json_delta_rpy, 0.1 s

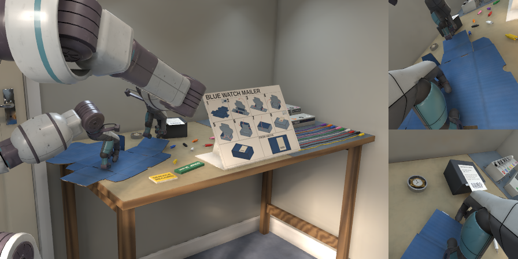R 882 -179 40, -20 8 -98, 90 -37 -21, 28, tips 24 26 133, 24 94 136, 9 54 93. L 635 -69 2, 1 -1 -100, -100 4 -1, 25, tips 24 -26 133, 25 -89 135, 8 -54 93. Base. Camera -805 -580 557, 96 13 -26, 14 -99 1

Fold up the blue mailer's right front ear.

{"right": {"position": {"x": -6.1, "y": 2.6, "z": 6.4}, "grip": 0.09}, "left": {"grip": 0.29}}
